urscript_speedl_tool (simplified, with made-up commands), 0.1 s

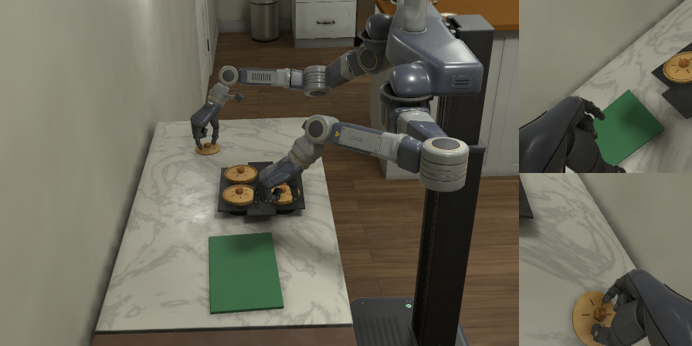R -210 997 1967, 1 100 0, -80 0 -60, 22, tips 15 21 124, 15 73 126, 6 43 74, -10 40 66, -22 39 59. L 12 869 1373, 0 100 0, 100 0 0, 55, tips 15 1 125, 15 -94 125, 6 -43 74, -10 -40 66, -21 -39 59. Base. Camera 1021, -2 49 87, 100 3 0

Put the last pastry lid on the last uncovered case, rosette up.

right: speedl(in_tool([0.000, 0.000, 0.000, 0.00, 0.00, 0.00]), a=5)
right: rq_move(204)
right: set_thumb([-0.001, 0.034, 0.000])
right: set_index([0.001, -0.043, 0.000])
right: set_middle([0.000, 0.000, 0.000])
right: set_ring([0.000, 0.000, 0.000])
right: set_little([0.000, 0.000, 0.000])
left: speedl(in_tool([0.000, 0.000, 0.000, 0.00, 0.00, 0.00]), a=5)
left: rq_move(109)
left: set_thumb([0.000, 0.000, 0.000])
left: set_index([0.000, 0.000, 0.000])
left: set_middle([0.000, 0.000, 0.000])
left: set_ring([0.000, 0.000, 0.000])
left: set_little([0.000, 0.000, 0.000])
set_base([0.000, 0.000, 0.00])
